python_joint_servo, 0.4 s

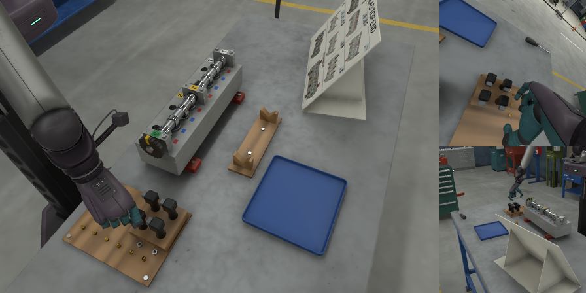R joints 22 60 1 94 4 4 -8, 544 -166 970, -25 8 -96, 92 -29 -27, 36, tips 15 12 113, 15 82 113, 6 43 74, -10 40 66, -22 39 59. Torso joints 924. Base. Camera 909 -358 1568, -33 56 -76, 89 45 -5
arm.servo_j([0.385, 1.042, 0.024, 1.646, 0.064, 0.076, -0.139])
arm.gripper.move(0.036)
arm.move_thumb(0.015, 0.012, 0.113)
arm.move_index(0.015, 0.082, 0.113)
arm.move_middle(0.006, 0.043, 0.074)
arm.move_ring(-0.010, 0.040, 0.066)
arm.move_little(-0.022, 0.039, 0.059)
torso.move(0.924)
base.move(0.000, 0.000, 0.000)

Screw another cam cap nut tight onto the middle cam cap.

arm.servo_j([0.433, 1.211, 0.048, 1.518, 0.040, 0.066, -0.170])
arm.move_thumb(0.015, 0.011, 0.113)
arm.move_index(0.015, 0.082, 0.114)
arm.move_little(-0.021, 0.039, 0.059)
